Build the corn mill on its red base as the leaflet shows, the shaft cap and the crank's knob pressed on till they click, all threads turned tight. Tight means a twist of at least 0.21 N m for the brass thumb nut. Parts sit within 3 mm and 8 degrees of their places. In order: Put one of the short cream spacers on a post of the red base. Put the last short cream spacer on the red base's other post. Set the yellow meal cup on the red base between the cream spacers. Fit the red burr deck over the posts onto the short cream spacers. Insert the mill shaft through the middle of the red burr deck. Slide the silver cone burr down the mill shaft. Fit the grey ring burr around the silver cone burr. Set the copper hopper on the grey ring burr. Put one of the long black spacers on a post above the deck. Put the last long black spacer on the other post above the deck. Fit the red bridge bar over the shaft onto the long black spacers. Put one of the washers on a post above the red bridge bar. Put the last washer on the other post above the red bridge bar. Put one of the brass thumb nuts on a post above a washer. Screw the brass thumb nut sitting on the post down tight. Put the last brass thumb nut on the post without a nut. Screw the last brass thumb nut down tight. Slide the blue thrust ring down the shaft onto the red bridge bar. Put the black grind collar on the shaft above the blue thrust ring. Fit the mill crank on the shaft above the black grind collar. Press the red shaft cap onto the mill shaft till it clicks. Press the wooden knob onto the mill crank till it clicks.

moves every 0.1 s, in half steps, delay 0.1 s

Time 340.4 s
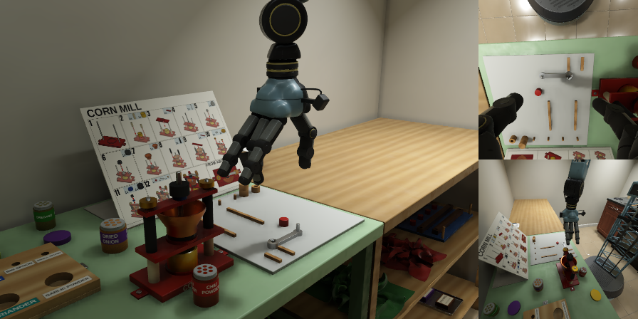C517 R524567458502600501425502433108t500433676i530624657m500564678r470624657e570391448

R505604502e437574515
R500588500
R501570497
R500542500
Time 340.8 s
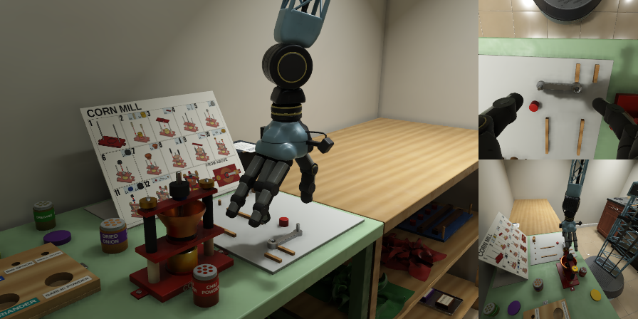C517 R525586459502600501428503431108t500433676i530624657m500564678r470624657e561406453

R500520500
hold
hold
hold
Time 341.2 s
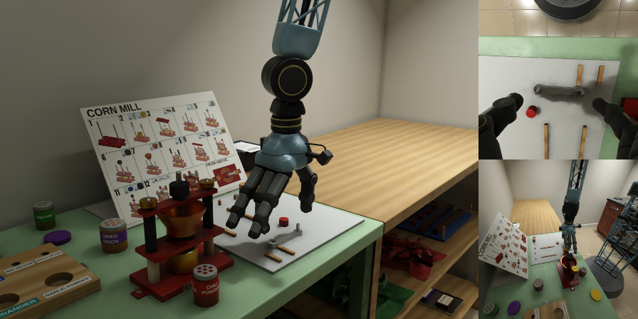C517 R525590459502600502428503431108t500433676i530624657m500564678r470624657e556410452

R500522500
R500544500
R499554498
R500544500
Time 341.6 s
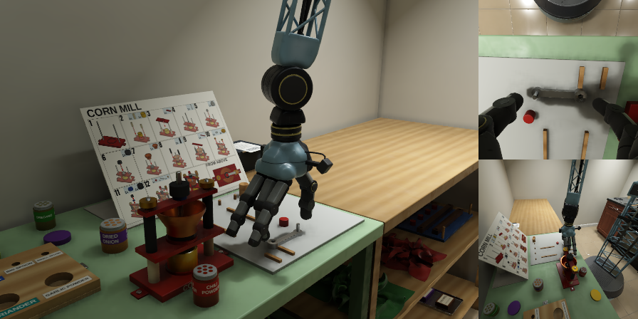C517 R525596459502600502428503431108t500433676i530624657m500564678r470624657e554414452

R502524499
R502508499
hold
hold
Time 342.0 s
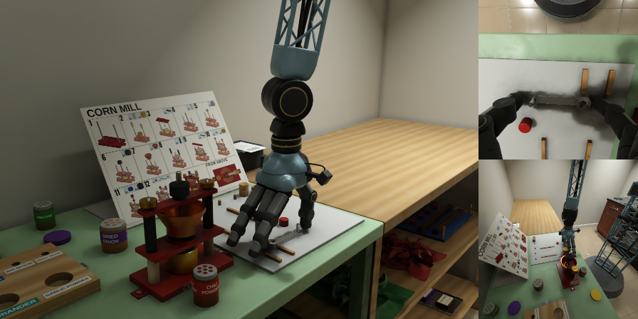C517 R525600459502600502428502431108t500433676i530624657m500564678r470624657e550418452

Rt500504500m500496500
Rt500505500m500495500
Rm500495500
Rm500494501
Rt500502500m500494501
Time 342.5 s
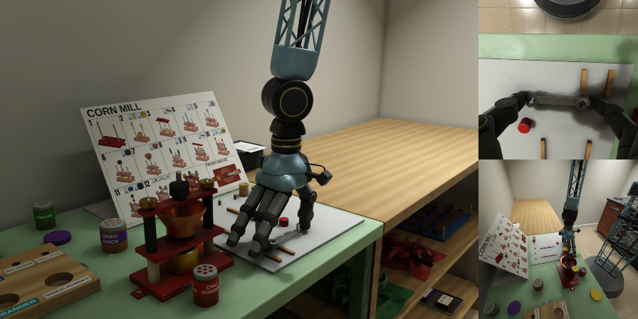C517 R525600459502600502428502431101t500437676i530624657m500562678r470624657e550418452

Rt500502500
Rt500503500m500495500
Rt500503500m500495500
Rt500503500m500495500
Rt500503500m500495500
Rt500501500i500499501m500494500
Rt500503500i500496504m500491500r500496504
Rt500504500i500494505m500491500r500493506
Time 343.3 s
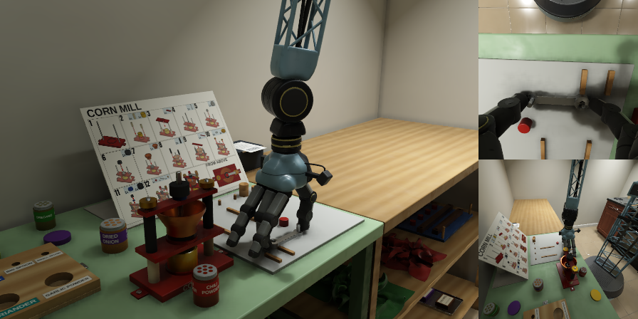C517 R525600459502600502428502431094t500440676i530624657m500558678r470624657e550418452

Rt500505500i500494505m500491500r500494505
Rt500505500r500497502
Rt500505500i500496503r500497502
Rt500505500i500496503m500491500r500496503
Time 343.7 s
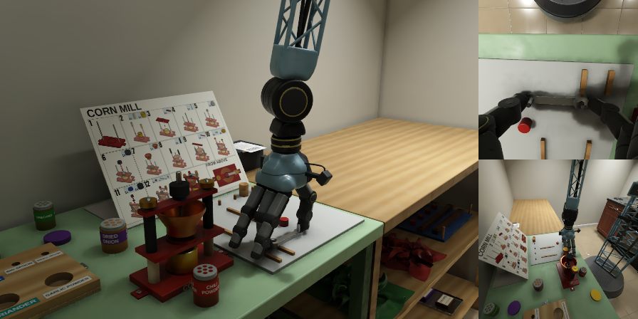C517 R525600459502600502428503431092t500441676i530618662m500556678r470618663e550418452

hold
hold
hold
R500492500
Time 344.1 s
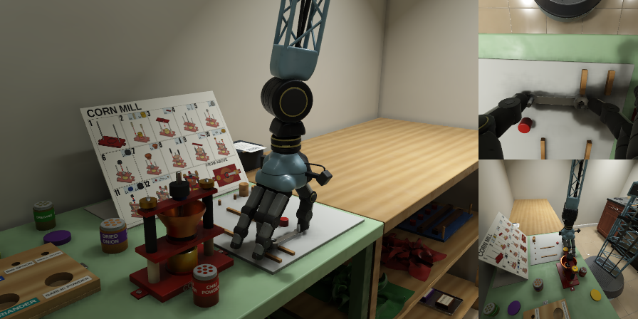C517 R525600459502600502428503431092t500441676i530615665m500556678r470614666e549418452

R500474500
R498448501t500506500i500499501m500491500
R501424502t500507500i500497502m500489500r500498501
R500406500t500508500m500488500r500497502e570428504
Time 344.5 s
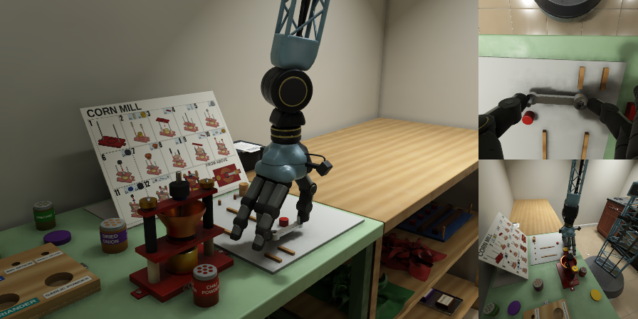C517 R525593459502600502428503431091t500441676i530614666m500555678r470614666e552414451

R501396502t500509500i500497502m500487500r500496503
R500390500t500511500i500496502m500486499r500496503
R497390499i500495503m500485499r500495503
R484402491t500512500i500495503m500483499r500497502
